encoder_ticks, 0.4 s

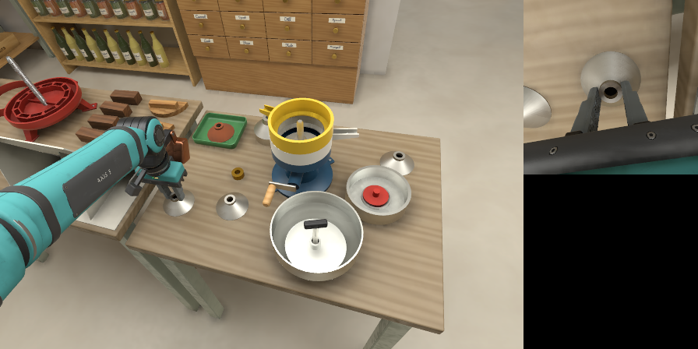R joints -6 9 107 0 64 9, 709 63 40, 0 0 -100, 7 100 0, 29. Camera 274 -343 721, 60 20 -78, 18 -98 -12
1985,2146,3263,2048,2781,2155,29

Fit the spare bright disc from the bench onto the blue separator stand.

1985,2138,3246,2044,2802,2156,0
